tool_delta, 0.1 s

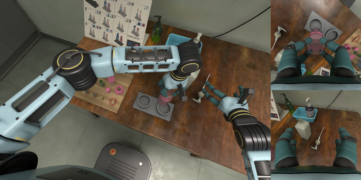R 354 490 225, 13 47 87, 99 0 -15, 112, tips 19 -66 131, 19 66 131, -19 66 131, -19 -66 131. L 148 522 235, 0 100 0, -99 0 -14, 18, tips 19 17 130, 19 -18 131, -19 -18 131, -19 17 130. Base. Camera 711, 1 91 41, 100 -1 0

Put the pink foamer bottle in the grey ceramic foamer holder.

R500500500t500500500i500500500m500500500r500500500 L504500503500499500485t499489496i501521491m501521491r501481492 B500500500
